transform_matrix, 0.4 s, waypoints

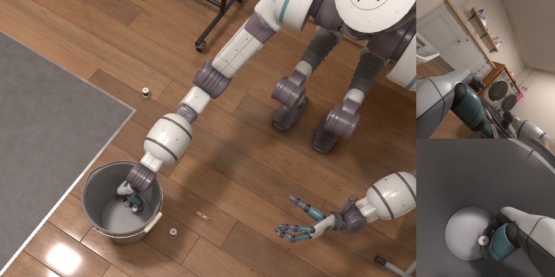R 784 -397 97, 7 43 -90, -6 -90 -43, 10, tips 22 42 153, 30 73 155, 6 70 154. L 587 105 348, 12 -99 0, -95 -12 -30, 119, tips 21 13 152, 30 -130 154, 6 -130 154. Camera 1238 42 1913, -42 -18 -89, -52 85 8
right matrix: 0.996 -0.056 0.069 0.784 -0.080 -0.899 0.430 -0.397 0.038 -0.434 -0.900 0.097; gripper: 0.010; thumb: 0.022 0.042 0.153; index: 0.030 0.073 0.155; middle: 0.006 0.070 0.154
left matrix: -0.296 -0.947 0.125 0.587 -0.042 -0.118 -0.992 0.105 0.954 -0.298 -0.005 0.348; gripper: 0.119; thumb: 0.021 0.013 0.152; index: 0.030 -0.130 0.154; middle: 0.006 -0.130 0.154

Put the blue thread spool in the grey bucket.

right matrix: 0.994 -0.099 0.051 0.781 -0.111 -0.898 0.426 -0.396 0.003 -0.429 -0.903 0.063; gripper: 0.000; thumb: 0.022 0.042 0.152; index: 0.030 0.072 0.154
left matrix: -0.297 -0.947 0.123 0.587 -0.040 -0.117 -0.992 0.105 0.954 -0.299 -0.004 0.348
